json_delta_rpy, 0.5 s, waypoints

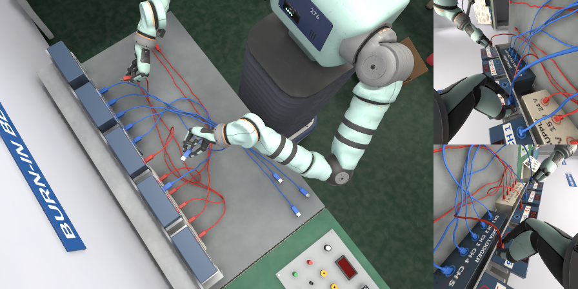R 552 -212 179, 71 -25 -65, 29 96 -5, 2, tips 13 28 104, 13 48 105, 5 37 53. L 538 88 181, 76 14 -63, -24 97 -8, 5, tips 13 -26 104, 13 -49 105, 6 -38 53. Base. Camera 607 311 1094, -16 -20 -97, -81 58 1

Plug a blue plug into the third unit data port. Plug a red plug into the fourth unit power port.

{"right": {"position": {"x": 41.2, "y": 71.6, "z": -11.5}, "rotation": {"roll": 2.8, "pitch": 0.8, "yaw": 20.3}, "grip": 0.00, "thumb": {"thumb_x": 1.0, "thumb_y": 9.6, "thumb_z": -2.6}, "index": {"index_x": 1.8, "index_y": -9.3, "index_z": -3.5}, "middle": {"middle_x": -0.1, "middle_y": -0.1, "middle_z": 0.5}}, "left": {"position": {"x": 49.0, "y": -110.8, "z": -11.4}, "rotation": {"roll": -0.6, "pitch": 1.8, "yaw": -17.9}, "grip": 0.00, "thumb": {"thumb_x": 0.8, "thumb_y": -9.6, "thumb_z": -2.2}, "index": {"index_x": 1.1, "index_y": 8.7, "index_z": -2.8}, "middle": {"middle_x": 0.0, "middle_y": 0.5, "middle_z": 0.6}}, "base": {"forward": 0.2, "left": -0.1, "turn_left": 0.0}}
